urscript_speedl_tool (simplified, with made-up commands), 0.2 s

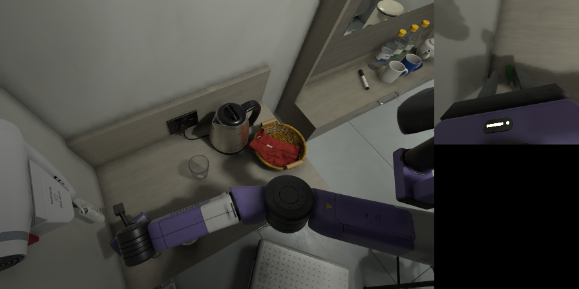R -272 760 94, -40 89 22, 64 10 76, 46. Camera 806, 2 88 47, 100 -2 0

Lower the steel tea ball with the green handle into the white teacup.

speedl(in_tool([-0.014, 0.013, 0.017, 0.00, 0.00, 0.00]), a=5)
rq_move(149)
